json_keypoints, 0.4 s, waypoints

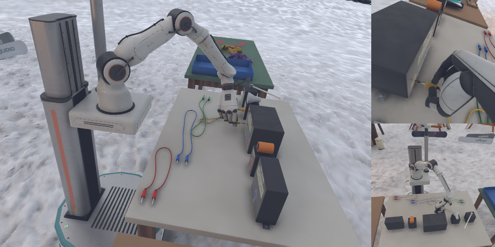R 648 258 36, 32 6 -94, -11 -99 -10, 0, tips 25 53 154, 26 81 156, 9 64 90, -14 60 80, -31 59 72. Base. Camera 459 -956 716, -6 86 -51, 99 12 8
{"arm": {"points": [608.9, 250.9, 149.3, 649.0, 267.6, 37.0, 646.8, 247.8, 35.1], "thumb": [24.8, 52.6, 154.2], "index": [25.8, 81.3, 156.4], "middle": [9.4, 63.7, 89.8], "ring": [-13.8, 60.1, 79.6], "little": [-31.1, 59.1, 72.1]}, "base": [0.0, 0.0, 0.000]}

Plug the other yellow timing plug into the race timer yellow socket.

{"arm": {"points": [616.8, 249.8, 149.2, 657.1, 266.6, 37.0, 655.0, 246.8, 35.1], "thumb": [25.8, 63.6, 149.0], "index": [27.8, 70.3, 151.0], "middle": [9.4, 63.8, 89.8], "ring": [-14.0, 60.4, 79.5], "little": [-30.6, 59.1, 72.0]}, "base": [0.3, 0.1, -0.001]}
